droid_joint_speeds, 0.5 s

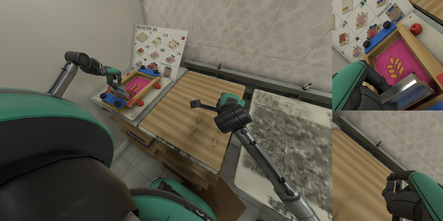R joints 39 14 -55 116 -11 -87 54, 484 50 897, 34 2 -94, 94 6 34, 0, tips 33 78 95, 29 110 122, 5 40 64, -10 38 58, -22 38 55. L joints -22 52 50 110 62 -76 -10, 370 573 903, -2 8 -100, -100 -5 2, 4, tips 15 -28 123, 23 -47 125, 6 -48 123, -10 -43 56, -22 -42 51. Torso joints 229. Base. Head 33 44. Camera 109 66 1278, 51 38 -77, 54 -84 -5

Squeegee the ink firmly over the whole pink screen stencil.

[0.00, 0.00, 0.00, 0.00, 0.00, 0.00, 0.00, 1.00, 0.000, 0.000, 0.000, 0.000, 0.000, 0.000, 0.000, 0.000, 0.000, 0.000, 0.000, 0.000, 0.000, 0.000, 0.000, 0.01, -0.09, 0.00, 0.02, -0.02, 0.09, -0.04, 1.00, 0.000, 0.000, 0.000, 0.000, 0.000, 0.000, 0.000, 0.000, 0.000, 0.000, 0.000, 0.000, 0.000, 0.000, 0.000, 0.000, 0.000, 0.000, 0.000, 0.00, 0.00]
